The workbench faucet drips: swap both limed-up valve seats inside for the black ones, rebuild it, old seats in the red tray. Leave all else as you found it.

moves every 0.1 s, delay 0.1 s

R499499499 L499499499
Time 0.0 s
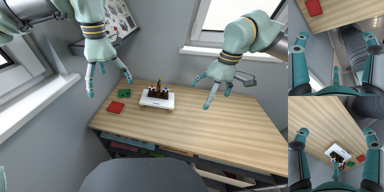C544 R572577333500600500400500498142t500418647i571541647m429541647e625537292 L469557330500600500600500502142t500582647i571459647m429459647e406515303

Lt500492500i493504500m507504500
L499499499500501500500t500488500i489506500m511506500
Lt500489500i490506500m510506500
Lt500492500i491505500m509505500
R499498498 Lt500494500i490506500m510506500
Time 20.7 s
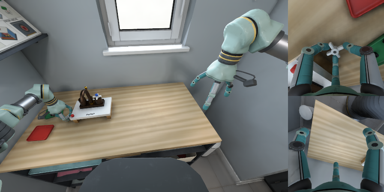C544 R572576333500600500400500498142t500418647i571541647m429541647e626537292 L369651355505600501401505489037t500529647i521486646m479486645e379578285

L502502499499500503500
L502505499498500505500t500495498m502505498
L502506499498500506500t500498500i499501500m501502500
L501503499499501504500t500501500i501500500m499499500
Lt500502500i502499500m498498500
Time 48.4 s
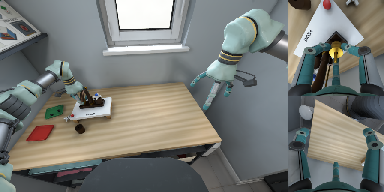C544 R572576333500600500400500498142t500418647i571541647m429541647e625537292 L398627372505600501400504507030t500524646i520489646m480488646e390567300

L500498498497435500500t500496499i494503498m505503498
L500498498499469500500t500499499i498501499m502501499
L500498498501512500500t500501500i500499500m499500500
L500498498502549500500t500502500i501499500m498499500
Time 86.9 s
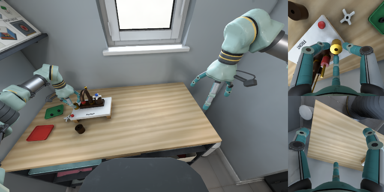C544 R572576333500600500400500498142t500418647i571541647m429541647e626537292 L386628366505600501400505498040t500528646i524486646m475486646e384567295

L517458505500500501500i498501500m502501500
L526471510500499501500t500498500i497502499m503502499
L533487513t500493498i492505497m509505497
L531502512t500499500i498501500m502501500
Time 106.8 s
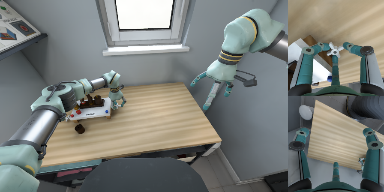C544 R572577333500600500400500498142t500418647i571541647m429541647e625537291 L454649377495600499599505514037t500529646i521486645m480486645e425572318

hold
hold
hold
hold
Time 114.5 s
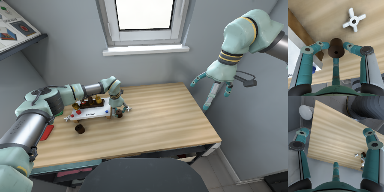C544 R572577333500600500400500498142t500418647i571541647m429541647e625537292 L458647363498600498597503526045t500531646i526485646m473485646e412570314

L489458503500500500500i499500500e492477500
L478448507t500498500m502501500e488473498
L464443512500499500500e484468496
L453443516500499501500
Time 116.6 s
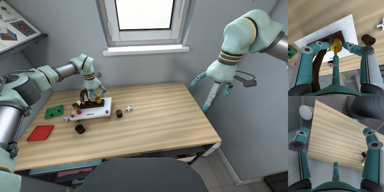C544 R572577333500600500400500498142t500418647i571541647m429541647e625537292 L423622376496600500596504527044t500530646i525485646m475485646e401554310

L500511498499515500500t500495499i494504498m506504498
L500508499499530500500t500498500i499501500m501501500
L500505498498543500500t500494498i492505497m508505497
L500503498498546500500t500499501i500500501m501500501
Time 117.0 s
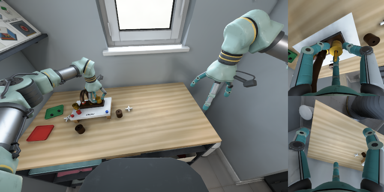C544 R572577333500600500400500498142t500418647i571541647m429541647e625537291 L423627376496600499599504511037t500527646i523487646m477487646e402556310

L500501498498536500500t500497501i498501501m502501501
L500500499499521500500t500501501i501500501m500499501
Lt500490496i487508494m513508494
L500499499500502500500t500480489i475515484m526515484
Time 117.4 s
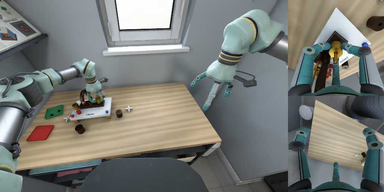C544 R572577333500600500400500498142t500418647i571541647m429541647e625537292 L423628376495600499597504475034t500525646i521487646m479488646e402556310

L500498498500499500500t500475486i469518478m532518478
L500498498i471518479
L500499498500498500500i471518480m531516479
L500500498501497500500t500477488
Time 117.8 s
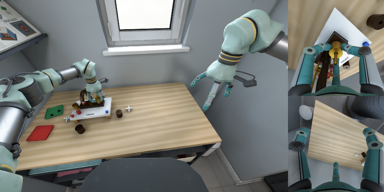C544 R572577333500600500400500498142t500418647i571541647m429541647e625537291 L423628376495600499597504475029t500523645i519488645m481490645e403556310

L500500498501494500500
L500500498501489500500
L500500499501484500500
L500500499501478500500
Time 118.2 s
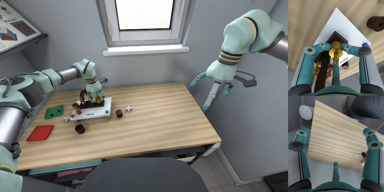C544 R572577333500600500400500498142t500418647i571541647m429541647e625537292 L423628376495600499598505482028t500522645i520489645m482488645e402556310

L500500499501474500500t500480490i472514483m526517483
L500500499501470500500t500477488i468514480m527519480
L500500500501468500500i467512479m526521480
L500500500502467500500i466510479m524523480
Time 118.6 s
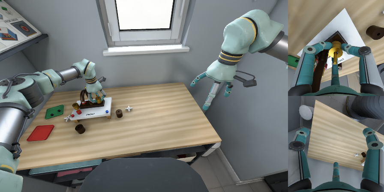C544 R572577333500600500400500498142t500418647i571541647m429541647e625537292 L423628376496600499600504508028t500522645i522493645m485485644e402557311

L500500500502466500500i465510479m523524480
L499500500502468500500
L499500499501476500500i465509479m524524480
L500500499501485500500
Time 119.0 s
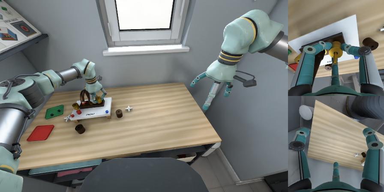C544 R572577333500600500400500498142t500418647i571541647m429541647e625537292 L423628376496600499591504540028t500522645i520491645m483487645e402558310

hold
Li470513480m528521479
hold
hold
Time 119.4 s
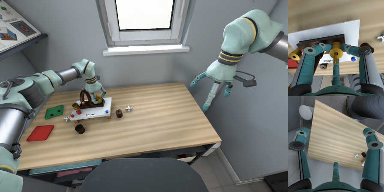C544 R572577333500600500400500498142t500418647i571541647m429541647e625537292 L423628376496600499587504548028t500522645i518488645m480490645e402558310

L500499498t500483492i477511487m523516486
L500497498500501500500t500494498i491504497m509506497
Lt500501500i500499500m499500500
L501497498500502501500t500502500i501499500m499499500
Lt500503500i502498500m498499500
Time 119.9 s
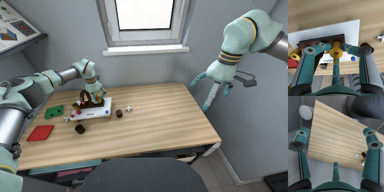C544 R572577333500600500400500498142t500418647i571541647m429541647e625537292 L423628376496600499588504548031t500524645i519488645m479489646e402558310

L501498498500502500500t500503500i502498500m497499500
L500498498500502500500
L500498499500505500500t500499499i500500499m499500499
L499499499499522500500e504504501
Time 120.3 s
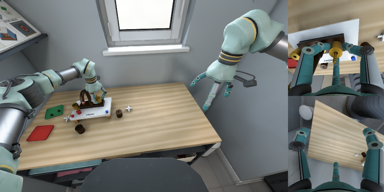C544 R572577333500600500400500498142t500418647i571541647m429541647e625537292 L423628376496600499589504546038t500528645i522486646m476488646e402558310

L500499499498541500500t500500501i502499500m499499500
L500499498498558499500t500502501i503499501m499498501
L500498498497563499500t500500502i500501502m501499502
L499498498498549499500t500497501m502500501
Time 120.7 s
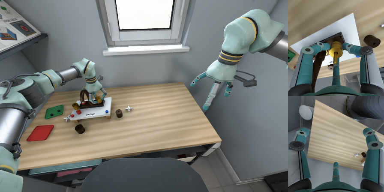C544 R572577333500600500400500498142t500418647i571541647m429541647e625537291 L423628376495600499599505516039t500527646i523486645m475487645e402558310

L500499498499529500500i497502501m503501501
L500499499500512500500t500498499i498502499m503501499
L500499499500499500500t500494498i492505497m508505497
L500499498501478500500t500491497i489507495m511506496
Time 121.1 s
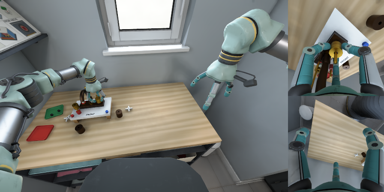C544 R572577333500600500400500498142t500418647i571541647m429541647e625537292 L423628376496600499597504475034t500525646i521487647m478487646e402556310

L500498498502455500500t500493497i491505496m508505496
L500498498503437501500t500492497i490506496m509506496
L500498498503435501500t500495498i493504497m506504497
L500498498501469500500t500498499i497501499m502501499
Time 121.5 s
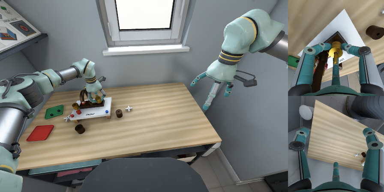C544 R572577333500600500400500498142t500418647i571541647m429541647e625537291 L423628376496600499600504508031t500524646i520488646m480488646e402557310

L500499498500512500500t500501500i501500500m499499500
L500499498498549499500t500502500i502499500m498499500
L500499498498565500500t500500501i498501499m500501500
L500499498498553500500t500496499i493504498m505504499
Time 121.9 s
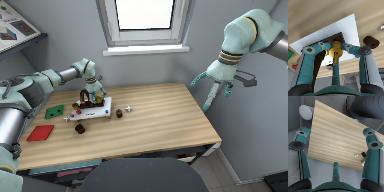C544 R572577333500600500400500498142t500418647i571541647m429541647e625537291 L423628376496600499599504511035t500526646i522487646m479487646e402557310

L500499499499529500500t500491497i488507495m510507496
L500499499500491500500t500490496i488509494m512506495
L500498499502460500500t500492497i490508495m510504496
L501498498503438500500
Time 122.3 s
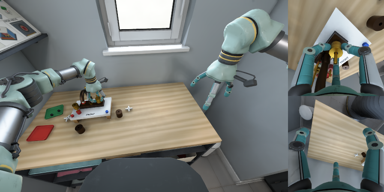C544 R572577333500600500400500498142t500418647i571541647m429541647e625537291 L423628376496600499599504484031t500524646i520488646m480488645e402556310

L500498498503435500500t500494498i492505497m507504497
L500498498501469500500t500498499i497501499m502502499
L500498499499512500500t500501500i500499500m499501500e506503503
L500498499498549500500t500502500i501498500m497500500
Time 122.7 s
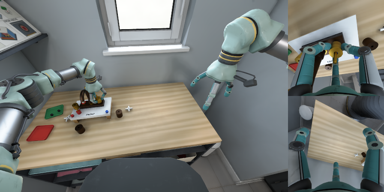C544 R572577333500600500400500498142t500418647i571541647m429541647e625537291 L423628376496600499593504537032t500525646i521489646m480487646e402557310

L500499499498564500500t500499500i498501500m500501500
L500499498498552500500t500495499i493504498m506504499
L500499498499528500500t500491497i488507495m511507496
L500499498500492500500t500489496i486509493m515508494
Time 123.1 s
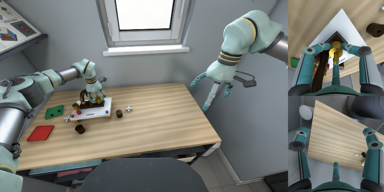C544 R572577333500600500400500498142t500418647i571541647m429541647e625537292 L423628376495600499598504482032t500524646i520488646m479489646e402557310

L500499498502460500500t500490496i487509494m513506494
L500498498503438500500t500492497i489507495m511505495
L500498498503435500500t500495498i492505497m507505497
L500498499502469500500t500498499i497501499m502502499
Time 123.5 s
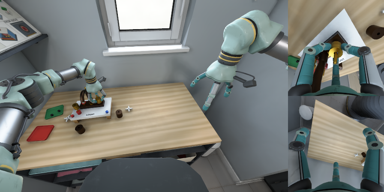C544 R572577333500600500400500498142t500418647i571541647m429541647e625537292 L423628376496600499598504517030t500523646i520489646m481488646e402558310

L500498499500512500500t500501500i500499500m499500500
L500499499498549500500t500502500i501499500m498499500
L500499499497564500500t500500501i498501499m501501500
L500499498498552500500t500495499i492506497m508504498
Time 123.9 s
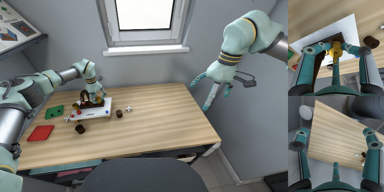C544 R572577333500600500400500498142t500418647i571541647m429541647e625537292 L423628376496600499599504511034t500526646i521487647m478488646e402557310

L500498498499528500500t500489497i486509494m513508495
L500498498500492500500t500488495i484510493m516508493
L500498498502460500500t500491496i488507494m512506494
L500498498503438500500t500494497i491505496m508504496e503512502
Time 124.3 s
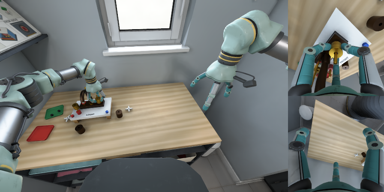C544 R572577333500600500400500498142t500418647i571541647m429541647e625537291 L423628376495600499599504485030t500523646i520489646m480489646e402556310

L500498498503435500500t500497499i494503498m505503498
L500498498501469500500t500499499i498501499m502501499
L500498498499512500500t500501500i500499500m499500500
L500498499498549500500t500501500i501499500m498499500
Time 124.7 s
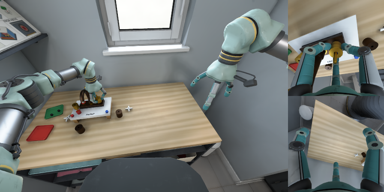C544 R572576333500600500400500498142t500418647i571541647m429541647e625537291 L423627376496600499593504537032t500525646i521489647m480488646e402558310

L500498499498565500500t500499500i498501499m501500500
L500498499498553500500t500495499i493506497m507503498
L500499498t500491497i488508495m513506495
Li489508495
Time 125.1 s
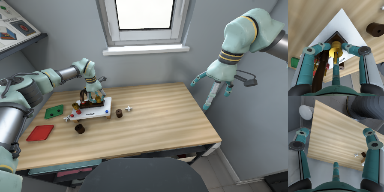C544 R572576333500600500400500498142t500418647i571541647m429541647e625537291 L423627376495600499598505481031t500524646i520488646m480489646e402556310

Lt500494497i491507496m510504496
Lt500495498i493506497m508503497
Lt500496498i494506497m507503497
Lm508503497
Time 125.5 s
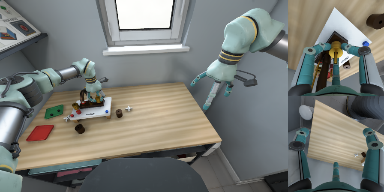C544 R572576333500600500400500498142t500418647i571541647m429541647e625537291 L423627376495600499596505474031t500524646i520488646m480489646e402556310

Lt500495498i493506497
Lt500494498i492506496m509503496
Lt500493498i491507496m510504496
hold
L501498498
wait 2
L501498498501477500500t500495498i492506497m509503497
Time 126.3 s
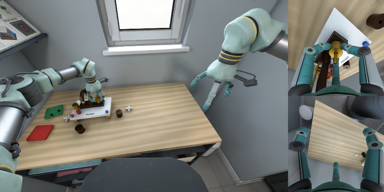C544 R572576333500600500400500498142t500418647i571541647m429541647e625537291 L423627376495600499597504474030t500524646i520488646m480489646e402556310

L501498498502455500500i493506497m508503497
L501499498503435500500
L501499498503434500500t500496499i494504498m506504498
L501499498502468500500t500499499i497501499m502501499
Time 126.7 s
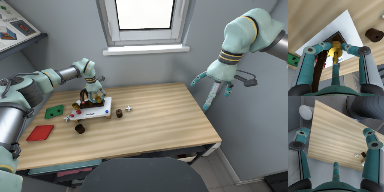C544 R572576333500600500400500498142t500418647i571541647m429541647e625537292 L423627376496600499597504526031t500524646i521489647m481487646e402557310

L500498498500512500500t500501500i500499500m499500500
L500498498498549500500t500502500i501499500m498499500
L500498499497565500500t500500501i497501499m500502500
L500498499498552500500t500496499i492504497m505504498
